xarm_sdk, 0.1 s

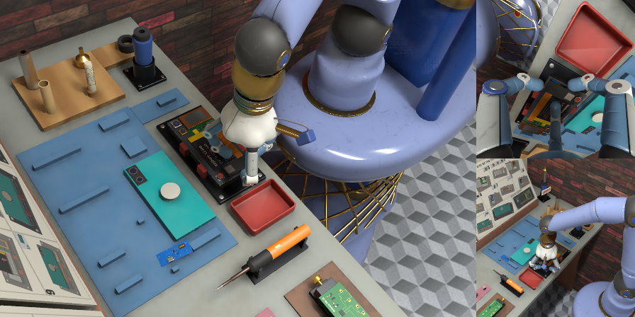R 393 81 30, 0 0 -100, 100 1 0, 41, tips 0 -29 133, 25 15 132, -25 14 132. Camera 760 442 707, -43 -44 -79, -79 60 10
arm.set_servo_cartesian([392.6, 80.5, 30.3, -179.8, -0.1, 90.5])
arm.set_gripper_position(248)
arm.move_thumb(0.0, -28.9, 132.5)
arm.move_index(25.1, 14.6, 132.3)
arm.move_middle(-24.6, 13.9, 132.2)

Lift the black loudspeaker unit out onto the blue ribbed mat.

arm.set_servo_cartesian([393.2, 80.4, 26.4, -179.9, -0.1, 90.5])
arm.set_gripper_position(249)
arm.move_thumb(0.0, -29.1, 132.5)
arm.move_index(25.1, 14.7, 132.2)
arm.move_middle(-24.3, 13.5, 132.1)
